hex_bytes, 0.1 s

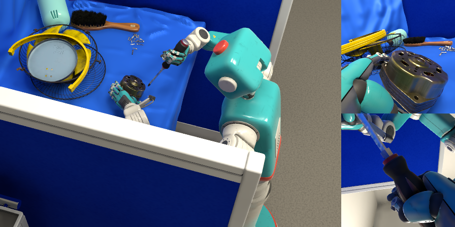R 33 1268 1124, -85 -45 -25, 21 14 -97, 0, tips 9 33 77, 14 31 80, 3 25 76, -8 31 78, -19 31 71. L -65 1416 1091, 21 65 73, 80 32 -51, 63, tips 10 24 70, 14 -87 70, 3 -88 71, -8 -88 68, -20 -83 54. Camera 1457, 4 81 58, 100 -4 0

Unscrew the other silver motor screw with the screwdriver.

80B80180C800800800FEA8008008008008008008008008008008008008008008007F37EB8077EF7D17BD000800800800800800800800800800800800800800800800
